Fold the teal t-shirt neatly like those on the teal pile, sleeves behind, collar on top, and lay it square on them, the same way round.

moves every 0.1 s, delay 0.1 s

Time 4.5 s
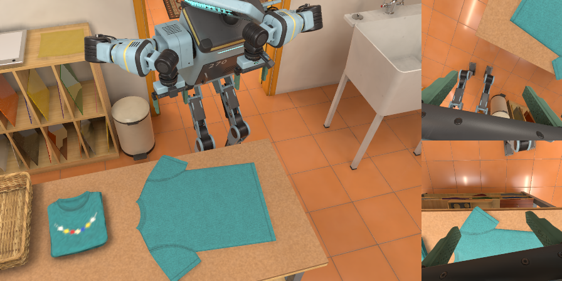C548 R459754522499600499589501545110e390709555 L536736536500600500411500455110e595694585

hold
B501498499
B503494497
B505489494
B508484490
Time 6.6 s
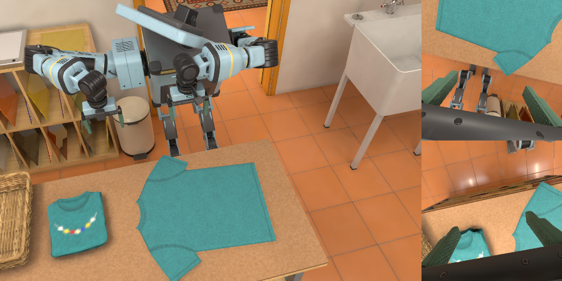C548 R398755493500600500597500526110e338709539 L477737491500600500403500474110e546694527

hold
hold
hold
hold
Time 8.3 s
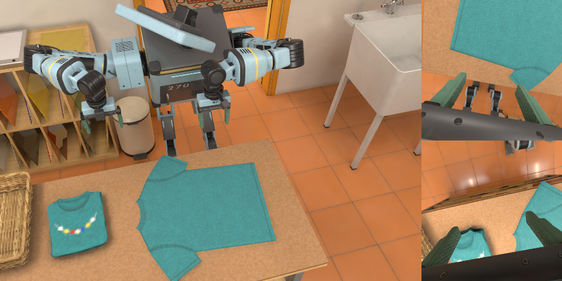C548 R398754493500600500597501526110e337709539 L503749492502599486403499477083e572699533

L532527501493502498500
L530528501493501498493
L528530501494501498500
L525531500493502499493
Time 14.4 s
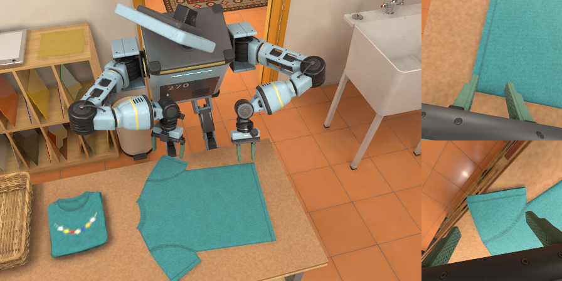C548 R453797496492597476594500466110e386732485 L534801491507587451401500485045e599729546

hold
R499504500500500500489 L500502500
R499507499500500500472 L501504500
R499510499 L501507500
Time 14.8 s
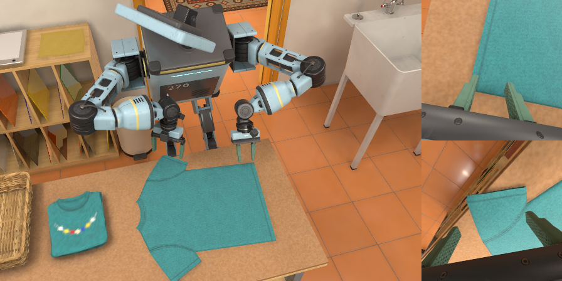C548 R453797496491597476594500466110e386733485 L534801491507587451401500485045e599729546

R499511499500500499466 L501508500
R499513499 L501509500
R499514499500500500477 L501509500
R499514499 L501509500
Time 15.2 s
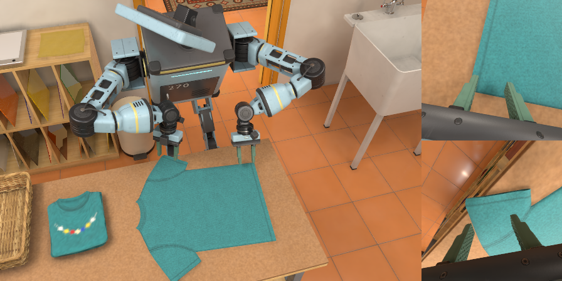C548 R453802496491597476594500466062e385736485 L535805491507587451401500485045e599731545

R500514499 L501510500
R500513500 L501509500
R500512500 L501508501e499503499
R500510500 L501507501e499502499
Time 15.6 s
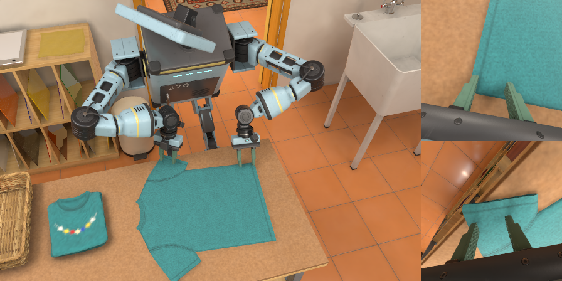C548 R452808495491597476594500466045e386740485 L535809491507587451401500485045e599734545

R500508500 L501505500e499501499
Re500498499
hold
hold
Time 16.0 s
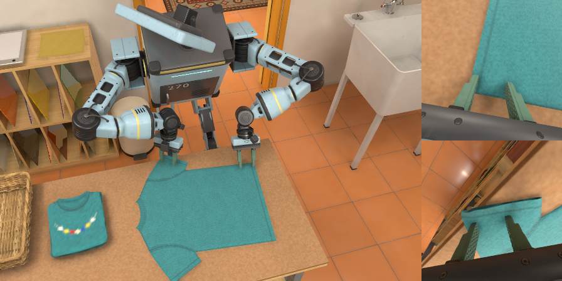C548 R452811495491596475594500466045e386741485 L536811492507587450401500485045e599734545

hold
hold
hold
R500506500 L501505500
R500508500 L501506500
L501506500
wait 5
R500508500501500499500
hold
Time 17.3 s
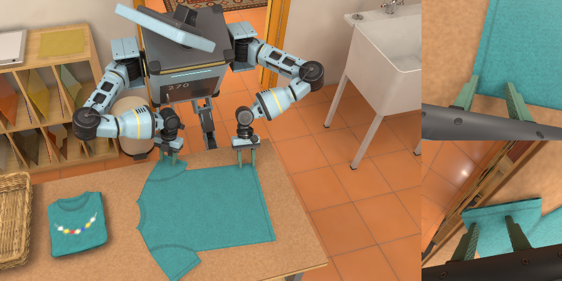C548 R452811495491596475594500466045e387740485 L536811492507586450401500485045e599734545

hold
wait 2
R500508500500500499492 L500506500501500500492
R501508500
R503508499501500499490 L498506499501500500490
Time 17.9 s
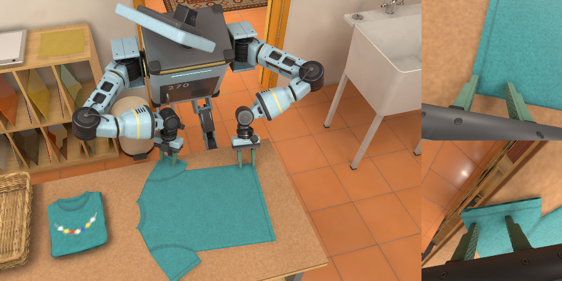C548 R452811495491596475594500466042e386740485 L535811492507586450401500485042e599734545

R504508498 L498506499
R505508498500500499493 L497506499501500500495
R505508498 L496506499
R505508498500500499493 L496506499501500501494
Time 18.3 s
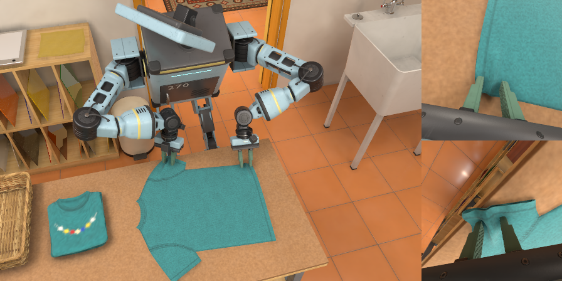C548 R453811495491596475594500466028e387740485 L535811491508586450401500485028e598735544

R506508497 L496506499501500501500
R506508497501500499493 L496506499501500500493
R506508497 L495506499
R505508497500500499494 L496506499501500501494
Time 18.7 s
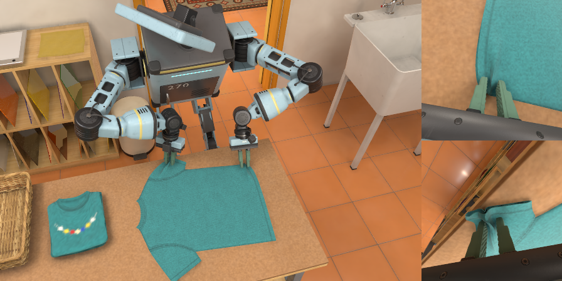C548 R454811495490596475594501465016e389741484 L533811491508586450401500485016e597735543

R506508497 L496506499
R505508498500500499497 L496506499501500501497
R505508497 L495506499
R504508497 L495506499
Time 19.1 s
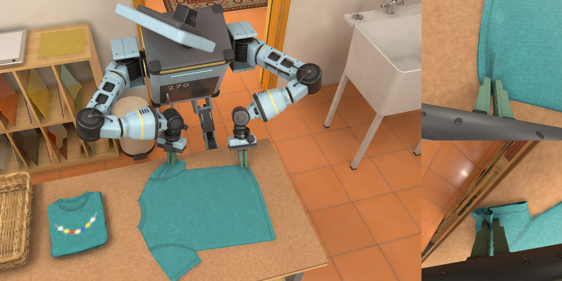C548 R456811494490596475594500466006e390741484 L532811491508586449401500484006e596735542

R504508497
R504508498 L497507499
hold
hold
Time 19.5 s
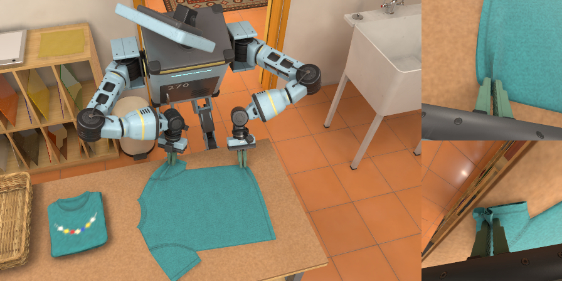C548 R457811494490596475594501466006e391741484 L531811491508586449401500484006e595735541

hold
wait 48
R502504498502499499500 L498504500503501501500
R502499498503497499500 L498502500505501501500
R502494497502496499495 L499499499506500502500
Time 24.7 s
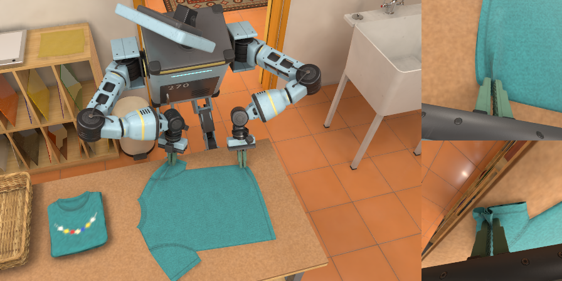C548 R457811494491597477594501467006e391741484 L531811491508587451401501485006e595735541

R501489497502496499500 L499496499505500502500
R500487497502496499500 L500494499505500501495
R500487496503496500500 L500493498505500501500
R500486494503496500500 L500493497506500501500
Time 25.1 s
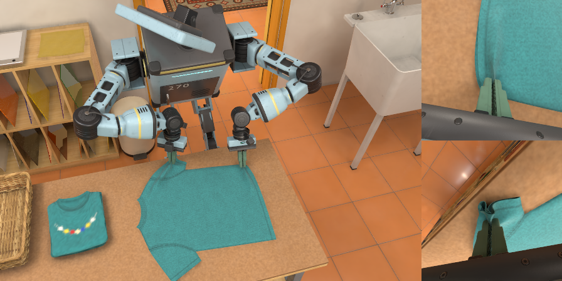C548 R457806493493598480596501473003e388738484 L531809490506591458401500485003e595733541

R501486493503496500500 L501493497506500501500
R501486491503495500500 L501493496506500501500
R501486489503495500500 L501493495506500501500
R501487488503495501500 L501493494506500501500
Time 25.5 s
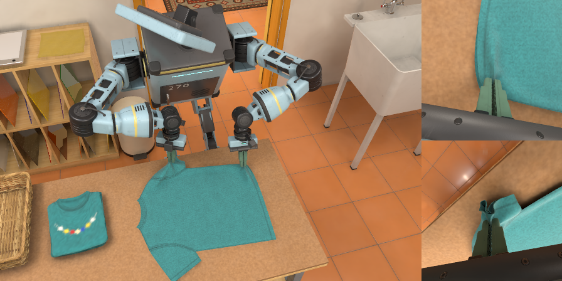C548 R458799489494599484598502480003e386734485 L531805489505594467401500485003e594729540

R502487487504494501500 L501493494507500501500
R503488485504494500500 L501494492507500500500
R502489483503494500500 L501494491507500500500e493492494
R502489481503494500500 L501494491507500501500
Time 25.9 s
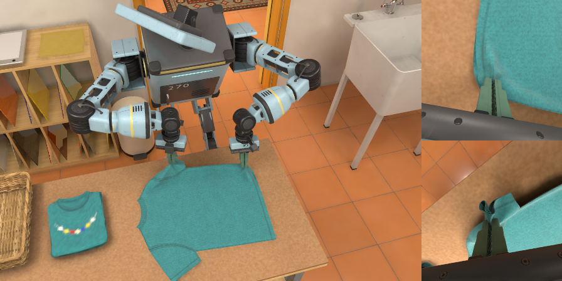C548 R458794483495599489599504488003e385732486 L531802485504597477401500485003e592727539

R503490480504494500500 L501494491507500501500
R503492479504494500500 L502496490507500501500
R503493478503494500500e504495499 L502497489507500501500
R503495477503494500500 L502497489508500501500
